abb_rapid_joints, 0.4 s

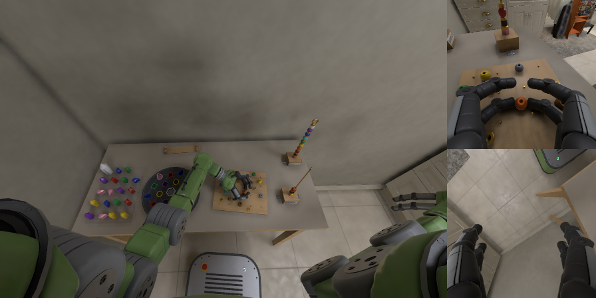R joints 63 5 78 26 127 139 4, 300 -634 219, 0 0 -100, 51 86 0, 126, tips 18 -74 147, 18 74 147, -18 74 147, -18 -74 147. L joints -12 0 40 32 90 -103 15, 427 -94 29, -25 -81 -53, -96 29 0, 15, tips 18 16 131, 18 -16 131, -18 -17 132, -18 17 131. Torso joints 775. Base. Camera 106 2 812, 58 4 -81, 6 -100 0
T_ROB_R: MoveAbsJ [63.3,4.8,78.2,25.5,126.7,139.1,4.2], vmax, fine, tool0;
T_ROB_R: g_MoveTo 126.1;
T_ROB_R: Set_thumb [18.4,-73.8,146.7];
T_ROB_R: Set_index [18.4,73.7,146.7];
T_ROB_R: Set_middle [-18.4,73.7,146.7];
T_ROB_R: Set_ring [-18.4,-73.7,146.7];
T_ROB_L: MoveAbsJ [-12.0,0.0,40.5,32.2,90.0,-102.5,14.6], vmax, fine, tool0;
T_ROB_L: g_MoveTo 15.5;
T_ROB_L: Set_thumb [18.3,15.9,131.1];
T_ROB_L: Set_index [18.4,-15.6,130.6];
T_ROB_L: Set_middle [-18.4,-17.2,131.6];
T_ROB_L: Set_ring [-18.4,16.7,131.4];
Set_torso [775.2];
Set_base [0.0,0.0,0.0];

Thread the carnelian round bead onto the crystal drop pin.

T_ROB_R: MoveAbsJ [63.4,4.8,78.3,25.5,126.7,139.1,4.2], vmax, fine, tool0;
T_ROB_L: MoveAbsJ [-12.8,-7.3,50.7,37.1,91.7,-106.6,24.0], vmax, fine, tool0;
T_ROB_L: g_MoveTo 15.8;
T_ROB_L: Set_index [18.4,-15.5,131.2];
T_ROB_L: Set_middle [-18.4,-14.0,129.6];
T_ROB_L: Set_ring [-18.4,13.7,130.5];
Set_base [-0.1,0.0,0.0];
